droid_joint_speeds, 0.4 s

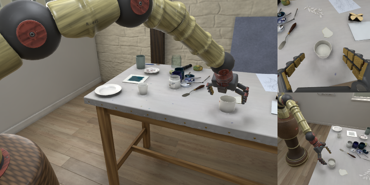R joints 34 67 3 57 47 22 115, 863 -469 92, 64 -10 -77, -15 -99 1, 128. Torso joints 371. Camera -60 -502 537, 79 43 -43, 45 -89 -6

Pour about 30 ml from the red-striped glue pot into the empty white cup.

[-0.05, 0.45, -0.18, -0.44, -0.32, 0.10, 0.37, 0.20, 0.000]
